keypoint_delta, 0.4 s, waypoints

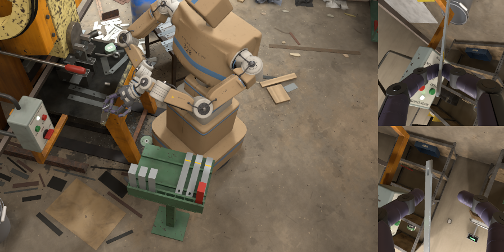R -289 1549 1121, -55 41 -72, 83 33 -45, 42, tips 0 -30 146, 0 29 146. L -307 1406 1031, -82 53 -21, 50 48 -72, 0, tips 0 7 145, 0 -6 145. Base. Camera 1655, 4 83 56, 100 -5 0

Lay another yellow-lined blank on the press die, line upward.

R497505489495498510479494510t500504500i500496500 L500500500500499500500499500t500473482i500537473
